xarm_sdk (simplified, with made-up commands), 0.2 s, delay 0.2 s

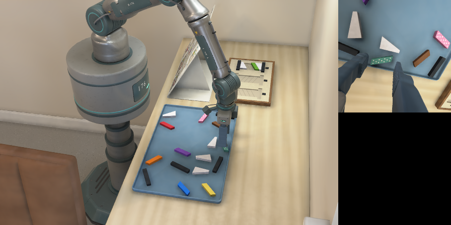R 573 -112 835, -3 12 -99, -19 97 12, 61. Base. Camera 958 -1368 1992, -35 70 -63, 91 41 -5
arm.set_servo_cartesian([573.3, -111.5, 835.3, 173.0, -0.3, -168.8])
arm.set_gripper_position(580)
base.move(0.0, 0.0, 0.0)

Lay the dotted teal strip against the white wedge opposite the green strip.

arm.set_servo_cartesian([574.3, -117.3, 831.8, 173.6, -0.4, -168.9])
base.move(0.0, 0.2, 0.0)
